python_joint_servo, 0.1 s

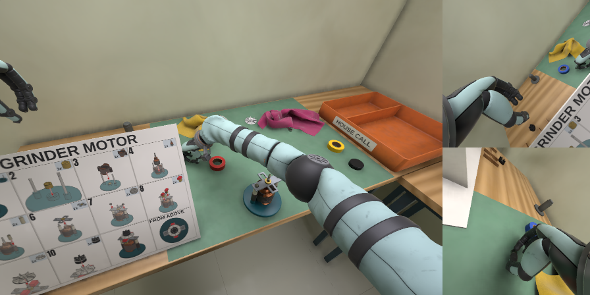R joints 83 15 -64 41 104 -57 -14, 642 50 -3, 0 0 -100, 46 89 0, 1, tips 15 29 90, 15 48 91, 6 37 55. L joints 126 96 -88 116 118 -94 82, 484 308 327, 0 0 -100, -99 -12 0, 23, tips 13 -22 104, 20 -57 105, 5 -57 106. Torso joints 201. Base. Camera 175 -7 506, 72 -8 -69, -10 -99 2
right.servo_j([1.449, 0.267, -1.110, 0.724, 1.820, -1.000, -0.239])
right.gripper.move(0.001)
right.move_thumb(0.015, 0.029, 0.090)
right.move_index(0.015, 0.048, 0.091)
right.move_middle(0.006, 0.037, 0.055)
left.servo_j([2.203, 1.684, -1.538, 2.028, 2.062, -1.634, 1.438])
left.gripper.move(0.023)
left.move_thumb(0.013, -0.022, 0.104)
left.move_index(0.020, -0.057, 0.105)
left.move_middle(0.005, -0.057, 0.106)
torso.move(0.201)
base.move(0.000, 0.000, 0.000)

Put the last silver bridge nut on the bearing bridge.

right.servo_j([1.462, 0.296, -1.114, 0.776, 1.816, -1.019, -0.189])
right.gripper.move(0.000)
right.move_thumb(0.016, 0.038, 0.086)
right.move_index(0.016, 0.040, 0.086)
right.move_middle(0.006, 0.037, 0.054)
left.servo_j([2.204, 1.686, -1.538, 2.030, 2.063, -1.635, 1.439])
